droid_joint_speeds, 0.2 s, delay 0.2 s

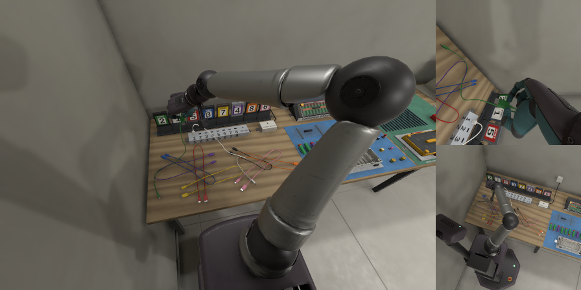R joints 43 29 69 104 -3 27 -77, 543 179 285, 46 -6 -88, 10 99 -1, 4, tips 17 33 106, 20 59 109, 6 45 62, -11 44 55, -23 42 50. Torso joints 684. Base. Camera 15 139 762, 60 -12 -79, -19 -98 0

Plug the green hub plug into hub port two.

[-0.04, 0.70, -0.23, 0.07, -0.54, -0.80, -0.59, 1.00, 0.001, 0.020, -0.019, 0.001, -0.019, -0.019, 0.000, 0.000, 0.000, 0.000, 0.000, 0.000, 0.000, 0.000, 0.000, 0.000, 0.000, 0.000, 0.00]
